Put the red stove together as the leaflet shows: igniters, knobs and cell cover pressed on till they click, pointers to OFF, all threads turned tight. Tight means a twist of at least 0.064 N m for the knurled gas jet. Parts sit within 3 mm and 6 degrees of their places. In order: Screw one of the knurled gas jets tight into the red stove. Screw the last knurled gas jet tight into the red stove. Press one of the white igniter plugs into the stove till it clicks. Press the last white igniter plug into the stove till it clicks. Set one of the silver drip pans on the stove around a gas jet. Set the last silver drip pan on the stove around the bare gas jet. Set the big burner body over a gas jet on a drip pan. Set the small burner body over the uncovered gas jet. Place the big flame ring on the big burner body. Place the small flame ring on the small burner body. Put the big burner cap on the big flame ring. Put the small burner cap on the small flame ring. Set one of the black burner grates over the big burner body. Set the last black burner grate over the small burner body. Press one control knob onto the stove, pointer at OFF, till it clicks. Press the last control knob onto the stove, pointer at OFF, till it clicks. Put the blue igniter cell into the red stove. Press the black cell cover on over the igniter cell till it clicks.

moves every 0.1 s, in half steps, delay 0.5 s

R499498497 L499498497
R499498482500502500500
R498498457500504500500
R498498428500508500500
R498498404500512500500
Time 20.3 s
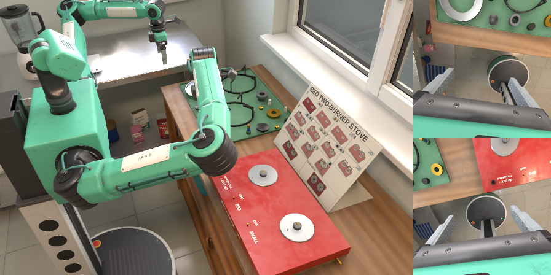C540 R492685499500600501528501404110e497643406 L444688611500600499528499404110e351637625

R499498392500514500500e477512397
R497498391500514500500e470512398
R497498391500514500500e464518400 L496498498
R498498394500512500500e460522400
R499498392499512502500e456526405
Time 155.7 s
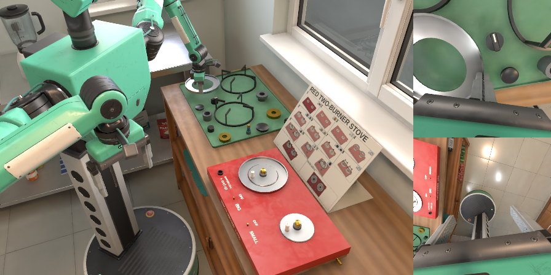C540 R449645389501600501427501432110e371617345 L482749632500600501492501400001e441611648

L551492411501518498500e557540506
L546490409500518500500
L543490405500518500500
L539492406501518498500
L535492404499520497500
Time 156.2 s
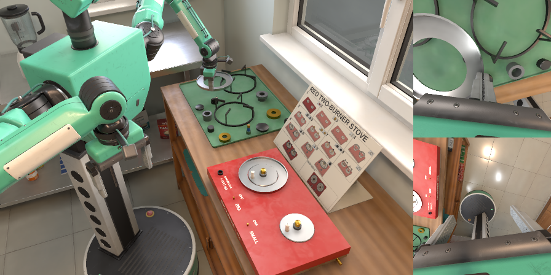C540 R449645388501600501427501432110e371617345 L497737616499600500478500402001e446611647

L533490403498520499500
L531490402500518500500
L530492401501518498500
L528492401501518498500
L526492400500520500500
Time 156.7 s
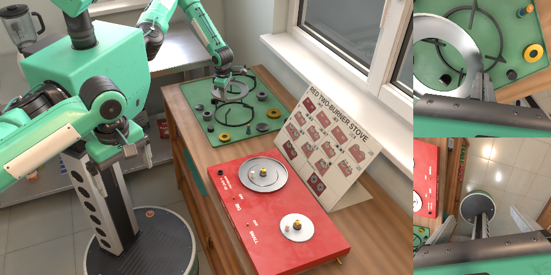C540 R449645389501600501427501432110e371617345 L510735590500600501462500408001e464622647

L524490399500520500500
L522490400501518498500
L520492399501518498500
L519492401498518499500e576544425
L517490400498518499500e573534421
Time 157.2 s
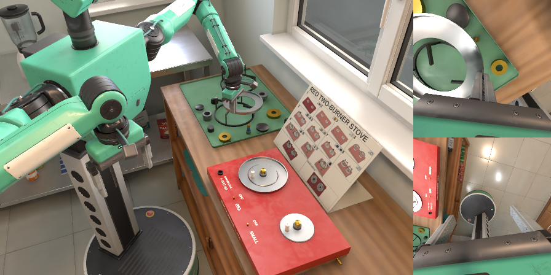C540 R449645389501600501427501432110e371617345 L519734563500600500446500416001e486637640

L516490397501518498500e573532412
L513492398501518498500
L515492399500520500500
L516490397500520500500
L513490398499518497500
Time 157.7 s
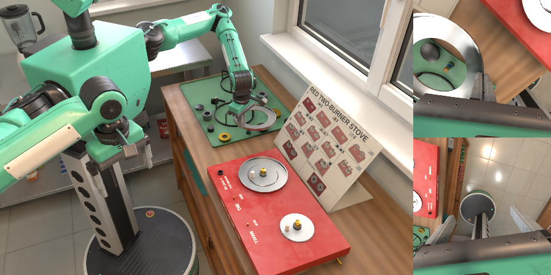C540 R449645388501600501427501432110e371618345 L526732534500600500432500427001e508652623

L512490398499518497500
L512490398500518500500
L511490399500518500500e530508395
L511490399499518497500e525502397
L509490399499518497500e519502396
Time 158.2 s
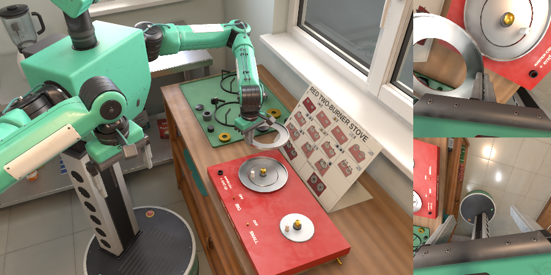C540 R449645388501600501427501432110e371618345 L531730505500600500419500441001e526660598

L509492399500518500500e512502396
L509490399498518499500
L507490398499518497500
L507490398499518497500
L507490398499520497500
